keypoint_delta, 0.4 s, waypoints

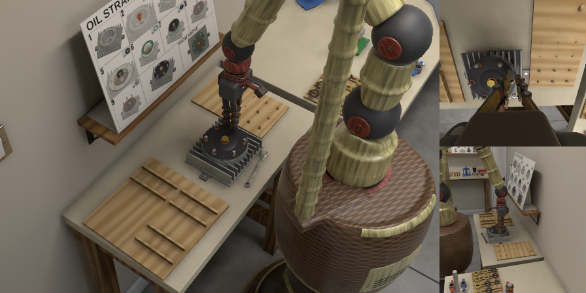R 72 1240 1134, 0 100 0, 56 0 83, 13. Camera 1329, 2 77 64, 100 -3 0

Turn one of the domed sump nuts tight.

R509504490502499505497499498
